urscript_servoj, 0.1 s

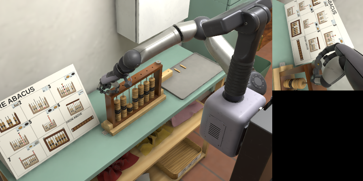R joints 123 7 67 91 -86 -46 51, 491 167 211, 0 0 -100, 80 60 0, 10, tips 7 24 91, 15 55 93, 5 38 52, -8 36 47. Torso joints 719. Base. Camera -277 762 1086, 54 -52 -66, -70 -71 0
servoj([2.1429, 0.1196, 1.1648, 1.5906, -1.4941, -0.8006, 0.8871])
rq_move(224)
set_thumb([0.007, 0.024, 0.091])
set_index([0.015, 0.055, 0.093])
set_middle([0.005, 0.038, 0.052])
set_ring([-0.008, 0.036, 0.047])
set_torso([0.719])
set_base([0.000, 0.000, 0.0000])

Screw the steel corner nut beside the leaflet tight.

servoj([2.1463, 0.1189, 1.1595, 1.5918, -1.4982, -0.8056, 0.9011])
rq_move(236)
set_thumb([0.007, 0.023, 0.091])
set_index([0.015, 0.056, 0.093])
